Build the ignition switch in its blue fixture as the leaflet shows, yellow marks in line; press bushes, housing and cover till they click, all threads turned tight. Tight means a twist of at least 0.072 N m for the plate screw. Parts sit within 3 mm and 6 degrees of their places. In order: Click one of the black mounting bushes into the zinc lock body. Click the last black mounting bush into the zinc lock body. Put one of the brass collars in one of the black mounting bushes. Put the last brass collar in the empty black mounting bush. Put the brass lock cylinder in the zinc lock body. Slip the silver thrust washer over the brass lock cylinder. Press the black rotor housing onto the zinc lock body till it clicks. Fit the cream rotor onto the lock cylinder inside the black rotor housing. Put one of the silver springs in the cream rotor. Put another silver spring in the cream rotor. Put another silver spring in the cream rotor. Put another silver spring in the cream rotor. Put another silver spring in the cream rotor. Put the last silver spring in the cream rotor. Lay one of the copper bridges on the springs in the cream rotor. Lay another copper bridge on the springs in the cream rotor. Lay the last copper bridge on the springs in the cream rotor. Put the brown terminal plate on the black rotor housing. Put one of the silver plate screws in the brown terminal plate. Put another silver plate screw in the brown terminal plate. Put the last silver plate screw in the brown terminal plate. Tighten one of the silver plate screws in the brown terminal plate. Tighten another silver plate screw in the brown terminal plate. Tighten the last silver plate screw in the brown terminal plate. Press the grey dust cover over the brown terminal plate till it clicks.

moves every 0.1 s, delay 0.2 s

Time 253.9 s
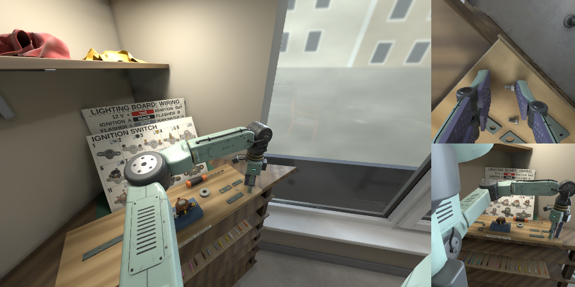C528 R536611364499600501480501402030e457561321

R500493499
R500490500e501492498
R500489500
R500489500
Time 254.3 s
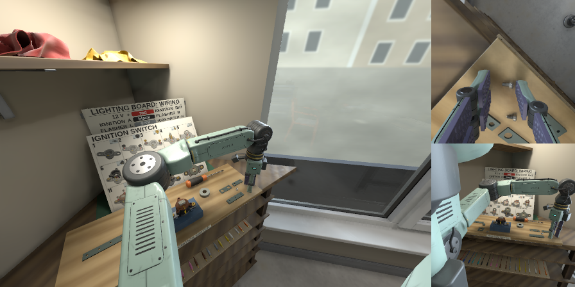C528 R535609363499600501480501402030e456560321

R500493500
hold
R500500500
hold
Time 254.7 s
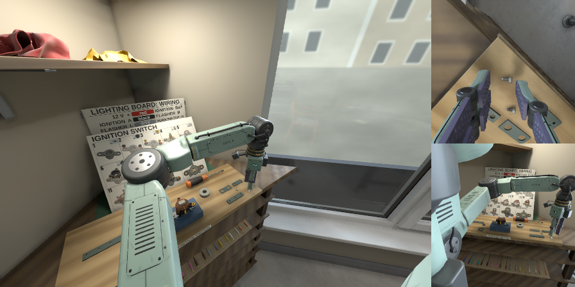C528 R535605363499600501480501402031e457558321

R500500500500501500488
R500498499500508500500
R500496498500517500500
R500497497500529500500e498504500
R499498497499538500500
R499500496499543500500e497508501
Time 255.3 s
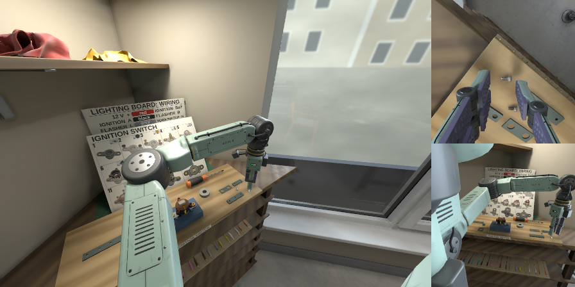C528 R535605363499600502469501405030e457558321

R500500496499545500500e498509502
R500500495500546500500e498509502
R499500495500545500500e498506501
R499501496499545500500e497495497
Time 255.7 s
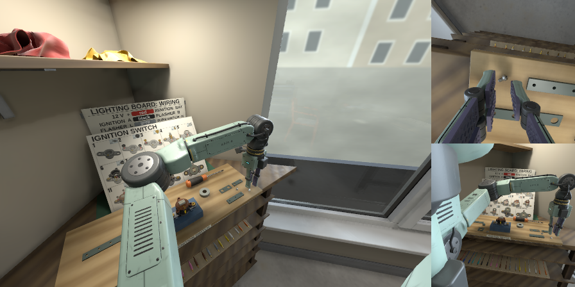C528 R535604361500600501422501438019e456561321

R499503496499543500500e498496498
R500504497500534500500e499501500
R500506498500524500500e499505501
R500504499500512500500e500504501
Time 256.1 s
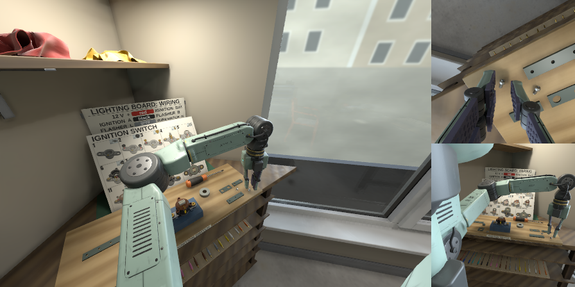C528 R535605359500600500400500495018e455561321

R499502499500504500500
hold
hold
R500505500500502500497
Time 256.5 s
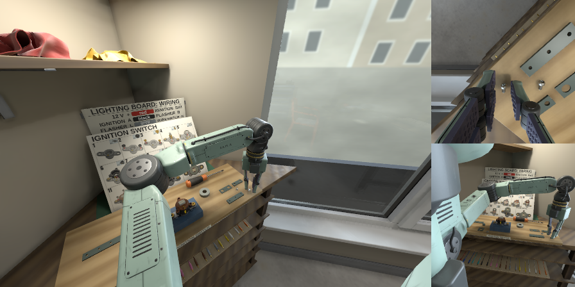C528 R535606359500600500402500518018e454563321

R499509500500504500500
R499511500500504500500
R499509500500503500500
R499507500
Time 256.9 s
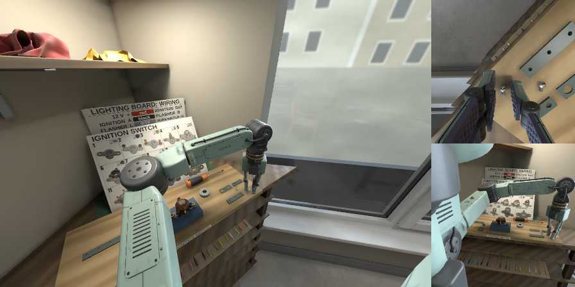C528 R534608359500600500402500521018e454564321

R500504500
R500502500
hold
R500500500500500500493
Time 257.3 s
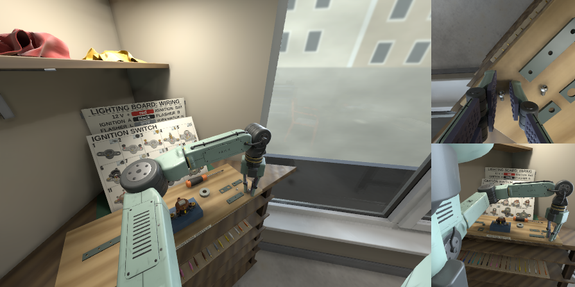C528 R534611359500600500403500523015e453566321

hold
hold
hold
hold
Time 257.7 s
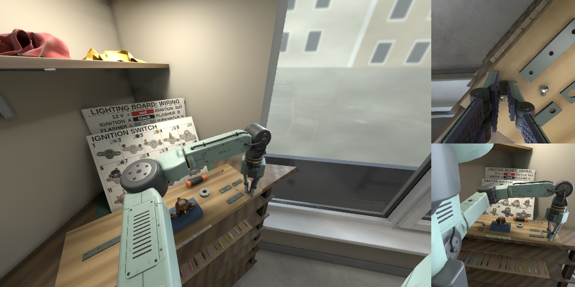C528 R534611359500600500403500523009e453566321

hold
R500491500
R499482499500499500500
R492475494500495500500e496484494
R482474487500490500500e485483488
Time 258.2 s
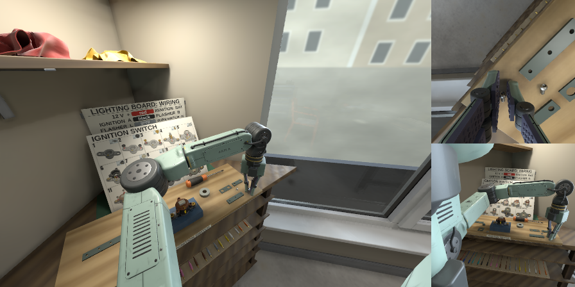C528 R534609359501600500403500523009e453566321

R468481477500483500500e469486479
R458492468500477500500e458493472
R451499463499472500500e451496464
R450500462499471500500e451497459
